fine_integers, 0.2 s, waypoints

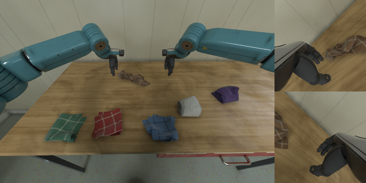R 683 -173 922, 0 0 -100, 100 -1 0, 44, tips 15 17 124, 21 76 126, 5 76 125. L 683 126 922, 0 -1 -100, -100 0 0, 44, tips 15 -17 124, 21 -76 126, 4 -77 125. Base. Head 0 45. Camera 211 0 1227, 71 0 -71, 0 -100 0
68317,-17308,92248,-22249,-22126,17,4372,1520,1732,12443,2141,7628,12560,456,7580,12507,68267,12635,92202,22189,-22182,71,4401,1471,-1730,12446,2094,-7601,12576,416,-7660,12542,0,0,0,-4,7844

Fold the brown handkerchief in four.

68309,-17290,92272,-22252,-22128,15,4438,1519,1718,12443,2061,7635,12557,453,7672,12506,68604,12201,92157,22186,-22182,74,4423,1477,-1711,12447,2100,-7648,12577,416,-7658,12470,-4,-13,4,-7,7845
